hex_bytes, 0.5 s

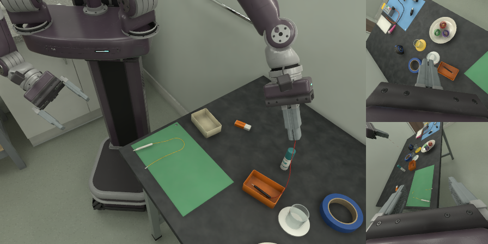R -311 558 558, 80 42 -44, -59 39 -71, 94. L 257 488 417, 22 79 -57, -82 46 33, 1. Camera 806, 0 73 68, 100 0 0

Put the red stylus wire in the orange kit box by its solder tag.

7FF7FF7FA800800800000741C1B7A47BC7D07F2FFF
